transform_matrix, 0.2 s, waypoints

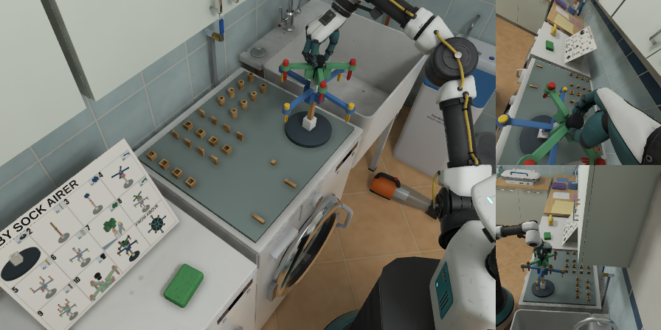R 386 -615 1161, 0 0 -100, 83 55 0, 25, tips 14 25 124, 24 65 125, 7 66 125, -10 40 60, -21 40 55. Base. Camera 463 367 1901, 8 -61 -79, -99 -13 0
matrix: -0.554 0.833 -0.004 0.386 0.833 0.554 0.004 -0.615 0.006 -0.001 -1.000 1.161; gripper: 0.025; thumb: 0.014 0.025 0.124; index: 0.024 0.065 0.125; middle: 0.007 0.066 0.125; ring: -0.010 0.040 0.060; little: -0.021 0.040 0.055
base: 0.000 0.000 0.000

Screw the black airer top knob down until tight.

matrix: -0.300 0.954 -0.005 0.385 0.954 0.300 0.000 -0.615 0.002 -0.005 -1.000 1.161; gripper: 0.009; thumb: 0.020 0.055 0.113; index: 0.021 0.048 0.120; middle: 0.006 0.051 0.119; ring: -0.010 0.041 0.057; little: -0.021 0.040 0.052
base: 0.001 0.001 -0.001
